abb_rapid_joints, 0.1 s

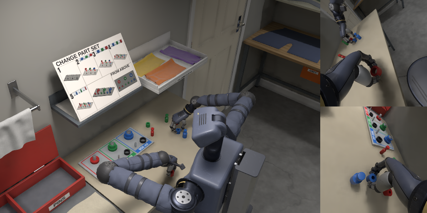R joints 43 97 -66 102 125 -42 -59, 409 -461 23, -1 0 -100, 72 70 0, 22, tips 15 25 124, 24 62 126, 6 63 125, -10 40 60, -21 40 54. L joints 95 9 -110 125 56 -42 46, 280 -121 45, 0 0 -100, -7 100 0, 28, tips 15 -24 124, 23 -67 125, 6 -67 125, -10 -40 59, -21 -40 54. Torso joints 619. Base. Camera -209 986 1431, 36 -70 -62, -87 -49 4
T_ROB_R: MoveAbsJ [43.3,97.1,-66.4,102.0,124.7,-41.6,-59.1], vmax, fine, tool0;
T_ROB_R: g_MoveTo 22.0;
T_ROB_R: Set_thumb [14.6,25.5,124.4];
T_ROB_R: Set_index [23.8,61.6,126.0];
T_ROB_R: Set_middle [6.5,63.4,125.1];
T_ROB_R: Set_ring [-9.6,40.5,59.9];
T_ROB_R: Set_little [-20.7,39.8,53.9];
T_ROB_L: MoveAbsJ [94.9,8.8,-109.7,124.5,56.2,-41.9,45.6], vmax, fine, tool0;
T_ROB_L: g_MoveTo 28.2;
T_ROB_L: Set_thumb [15.2,-23.6,124.1];
T_ROB_L: Set_index [23.5,-67.0,125.0];
T_ROB_L: Set_middle [6.3,-66.7,125.3];
T_ROB_L: Set_ring [-9.7,-40.1,59.1];
T_ROB_L: Set_little [-21.3,-40.1,53.6];
Set_torso [618.9];
Set_base [0.0,0.0,0.0];

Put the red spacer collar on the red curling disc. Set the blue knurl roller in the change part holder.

T_ROB_R: MoveAbsJ [43.3,97.0,-66.4,102.1,124.6,-41.5,-59.0], vmax, fine, tool0;
T_ROB_R: g_MoveTo 7.0;
T_ROB_R: Set_thumb [17.5,46.3,118.5];
T_ROB_R: Set_index [21.8,49.6,122.0];
T_ROB_R: Set_middle [6.1,55.6,122.2];
T_ROB_R: Set_ring [-9.6,41.5,56.9];
T_ROB_R: Set_little [-20.5,39.8,52.4];
T_ROB_L: MoveAbsJ [100.2,11.0,-106.8,125.0,64.5,-41.5,42.7], vmax, fine, tool0;
T_ROB_L: g_MoveTo 13.7;
T_ROB_L: Set_thumb [16.2,-42.4,119.2];
T_ROB_L: Set_index [22.5,-58.0,123.0];
T_ROB_L: Set_middle [6.3,-56.5,122.2];
T_ROB_L: Set_ring [-9.7,-41.1,56.8];
T_ROB_L: Set_little [-21.2,-41.0,52.3];
